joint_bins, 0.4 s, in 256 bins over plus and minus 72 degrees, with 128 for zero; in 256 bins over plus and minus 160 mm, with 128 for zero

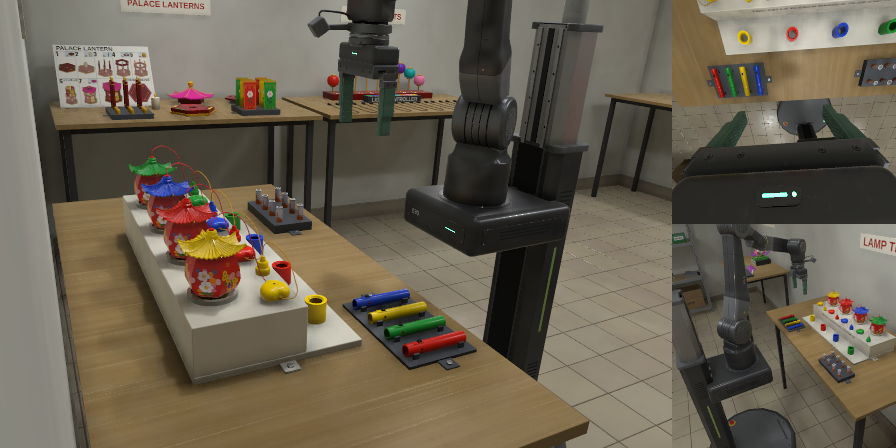R joints -30 22 85 0 74 30, 478 164 297, 0 0 -100, 0 -100 0, 110. Torso joints 473. Base. Camera 977 972 460, -46 -82 -34, -88 48 5

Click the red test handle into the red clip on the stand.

128 128 128 128 128 128 255 100 128 128 128
